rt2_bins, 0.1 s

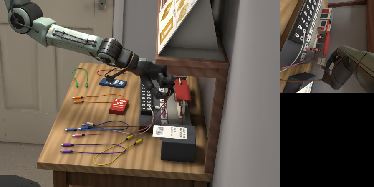R 701 -279 148, 54 -61 -59, 75 66 0, 0, tips 22 42 129, 26 65 131, 8 53 76, -13 51 68. Camera 402 -1720 866, 12 89 -44, 99 -11 5

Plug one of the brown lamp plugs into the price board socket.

0 129 129 117 128 128 128 255 128 128 128 128 128 128 128 128 128 128 128 128
